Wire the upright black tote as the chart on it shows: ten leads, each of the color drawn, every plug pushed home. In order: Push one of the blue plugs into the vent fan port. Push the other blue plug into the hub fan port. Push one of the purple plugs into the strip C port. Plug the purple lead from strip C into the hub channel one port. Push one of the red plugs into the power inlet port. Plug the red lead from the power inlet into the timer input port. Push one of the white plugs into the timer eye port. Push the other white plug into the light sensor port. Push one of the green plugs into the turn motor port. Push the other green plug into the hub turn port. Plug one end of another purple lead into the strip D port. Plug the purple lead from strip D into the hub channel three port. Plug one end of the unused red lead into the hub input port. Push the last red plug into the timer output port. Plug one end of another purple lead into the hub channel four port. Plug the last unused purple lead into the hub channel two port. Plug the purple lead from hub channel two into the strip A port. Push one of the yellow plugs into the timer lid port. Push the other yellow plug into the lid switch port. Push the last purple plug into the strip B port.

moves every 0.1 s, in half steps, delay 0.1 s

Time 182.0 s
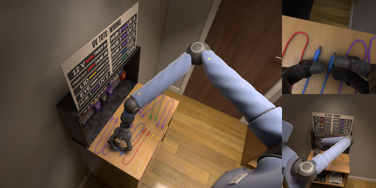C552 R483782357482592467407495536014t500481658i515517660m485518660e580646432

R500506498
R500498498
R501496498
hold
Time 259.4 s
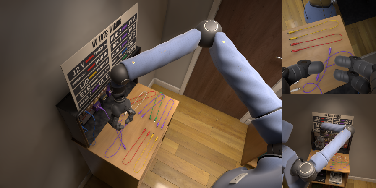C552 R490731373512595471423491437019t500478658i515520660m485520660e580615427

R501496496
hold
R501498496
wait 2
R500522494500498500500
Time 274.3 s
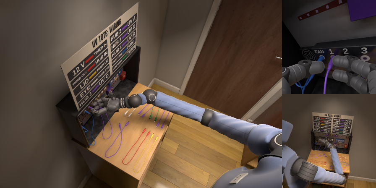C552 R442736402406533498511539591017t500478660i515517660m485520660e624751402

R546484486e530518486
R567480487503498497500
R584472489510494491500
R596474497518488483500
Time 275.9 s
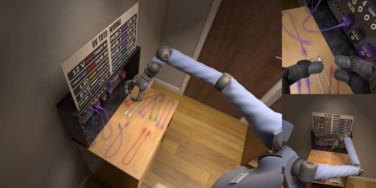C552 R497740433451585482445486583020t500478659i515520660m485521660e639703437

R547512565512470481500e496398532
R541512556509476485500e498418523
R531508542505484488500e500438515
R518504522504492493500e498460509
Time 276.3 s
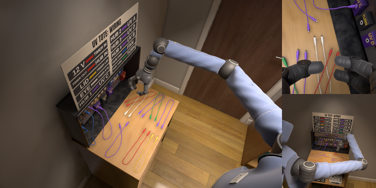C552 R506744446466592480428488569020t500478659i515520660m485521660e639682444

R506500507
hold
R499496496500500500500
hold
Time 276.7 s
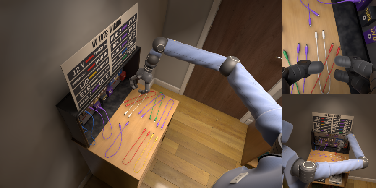C552 R508745448468593481426489567020t500478659i515520660m485521660e639677445

hold
R495508495e498496500
R487530491e494490501
R476558485e484486502
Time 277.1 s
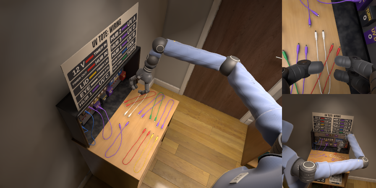C552 R507746448468593480426489567020t500478659i515520660m485521660e639676445

R462588481e473484500
R457604478500502502500e464508497
R457608478e458540490
R466592480502502501500e468546487
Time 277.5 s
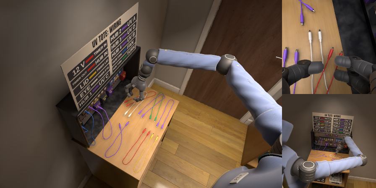C552 R499766444468593480427489567020t500478659i515520660m485521660e633674445

R478560485
R487528491
R497510495
hold
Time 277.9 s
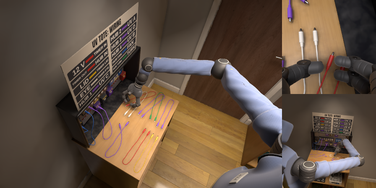C552 R495778442468593481427489567020t500478659i515520660m485521660e628681443

hold
R499498496t500502500i500499500m500499500
R499500496t500503499
R501504498t500505498i500497499m500497499
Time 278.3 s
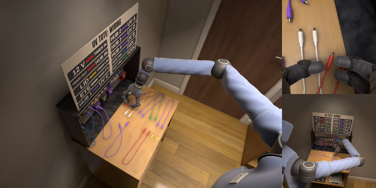C552 R494778442468593481427488567019t500478659i515520660m485520660e628681443

R502508500500502500500t500502499i500499499m500499499
R501508498t500504498i500496498m500496498
R500508498t500499501i500500501m500499501
R500508498t500501500i500499500m500499500
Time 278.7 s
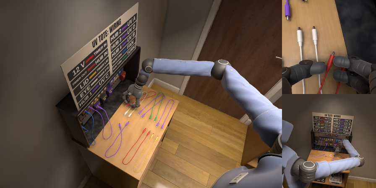C552 R495780442468593481428488568011t500483657i515517659m485517659e628682442

R501508498t500498501i500501501m500501501
R501508496t500498501
R501508498
R500496498m500501501
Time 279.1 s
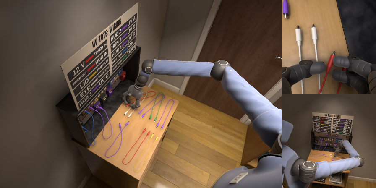C552 R495782442467593482428488568013t500481658i515517660m485517659e628684442

R500496498
hold
hold
Rm500501501
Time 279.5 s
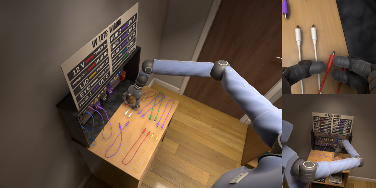C552 R494782442467593482428488568014t500481658i515517660m485517659e628684442

hold
Rt500501500i500499500
Rt500505500i500495500m500496501
hold
Rt500505500i500495500m500496500
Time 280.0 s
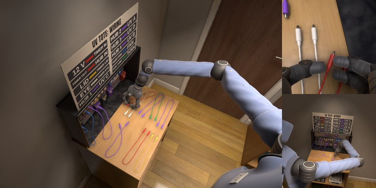C552 R495782442467593482428488568012t500482659i515516660m485517660e628684442

Rt500504500i500495500m500495500
Rt500503500i500495500m500495500
Rt500504500i500495500m500495500
Rt500499500i500500501m500499500
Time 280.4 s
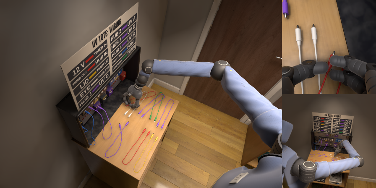C552 R495782442468593482428488568000t500488659i515510660m485511660e628684442

R501498496t500503497i500499498m500498498
Rt500506495i500496497m500495497
Rt500511494i500492496m500491496
R500498498t500508496i500495498m500492497
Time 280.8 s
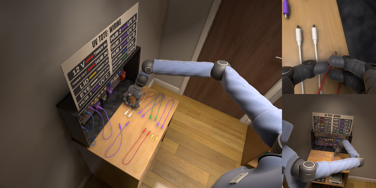C552 R495782442468593482428488568000t500488658i515507658m485511660e628684442

R500498498t500503499i500499500m500497499
Rt500501500i500501501m500498500
hold
R500500498
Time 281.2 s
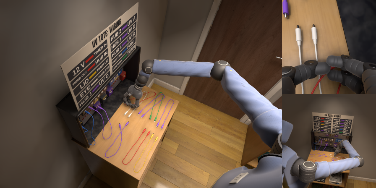C552 R495782442468593482428488568000t500491658i515505658m485508659e628684442

hold
hold
hold
R501498496
hold
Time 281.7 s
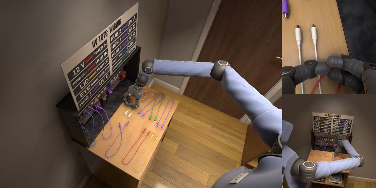C552 R495782442467593482428488568000t500491658i515505659m485508659e628684442

hold
R500500498
hold
hold
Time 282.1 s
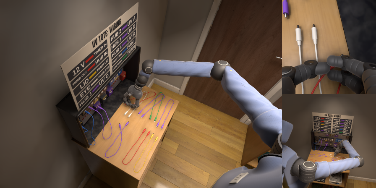C552 R495782442467593482428488568000t500491658i515505659m485508659e628684442

R499492496
R499482496
R500470498
R501460498
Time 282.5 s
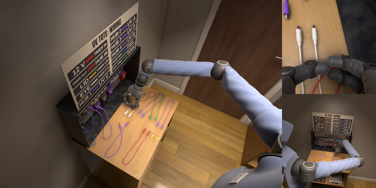C552 R495781442468593482428488568000t500491658i515505659m485508659e628683442

R501454496
R499454496
R500468498
hold
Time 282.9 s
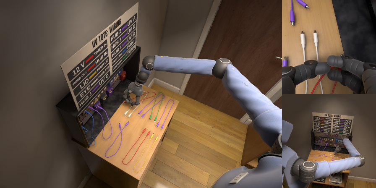C552 R495772442467593482428488568000t500491658i515505659m485508659e629680443

hold
hold
hold
hold
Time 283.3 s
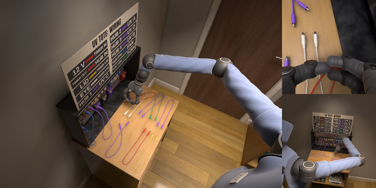C552 R495771442468593481428488568000t500491658i515505659m485508659e629679443

hold
R500474492
R499448488498498500500
R500422482499498502500e506470507
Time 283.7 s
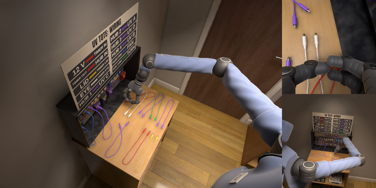C552 R495768441467593481428488568000t500491658i515505659m485508659e629679444

R501404477497496505500e513458509
R501388473496494507500
R503382472494494508500
R501380471494494508500
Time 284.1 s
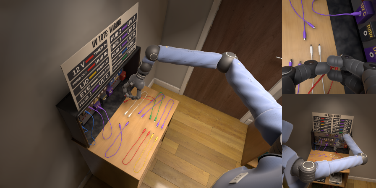C552 R495747437464591478426486566000t500491658i515505659m485508659e632670445

R500380467492492510500
R501384461492492510500e517466504
R501384456492492510500e517464504
R502384450493492512500e516470504
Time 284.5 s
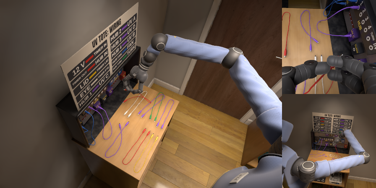C552 R495722430458587473424484563000t500491658i515505659m485508659e636663447

R503390446493490512500e515478502
R501386446491490513500e511470503
R501386446491492513500
R501388448493492512500
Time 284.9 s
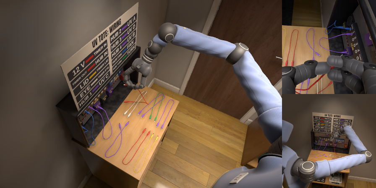C552 R495698419453581466422479559000t500491658i515505659m485508659e640656447

R501388446493492512500
R501388446492492510500
R501388446494492510500e499466502
R501388444496494509500
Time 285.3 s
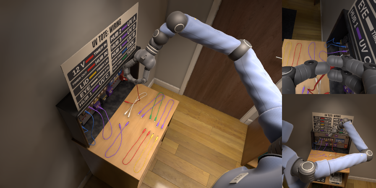C552 R496675408448575460421476556000t500491658i515505659m485508660e640650448

R501388444496496507500e494458500
R501398448497496505500e501440498
R501410456499498502500e503434495
R502432467e509444496
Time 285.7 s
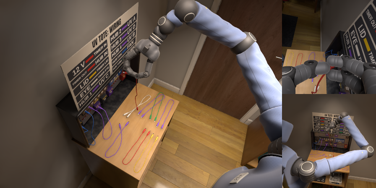C552 R496652397446572457421473555000t500491658i515505659m485508660e639638447

R501452477e513450495
R499474488
hold
hold
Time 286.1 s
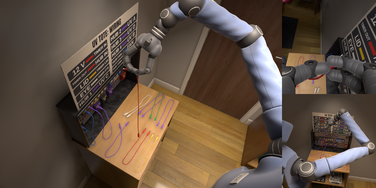C552 R496644394446572457421473555000t500491658i515505659m485508660e640627446

hold
hold
hold
R500498494
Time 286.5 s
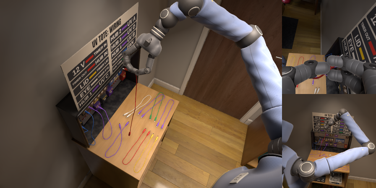C552 R496644394446572457421473555000t500491658i515505659m485508660e640628446

R500498494
hold
hold
hold
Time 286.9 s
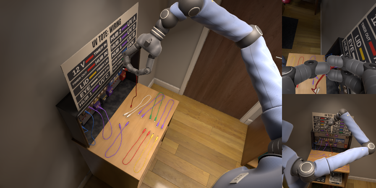C552 R496644394446572457421473555000t500491658i515505659m485508660e640628446

hold
hold
R501522496
R501550496502502500500
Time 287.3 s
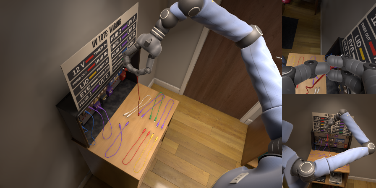C552 R496644394445572457421473555000t500491658i515505659m485508660e640628446

R499578496506504500500
R500596498510508500500e522540505
R502610508516512498500e526540506
R508612525518514500500e532540502
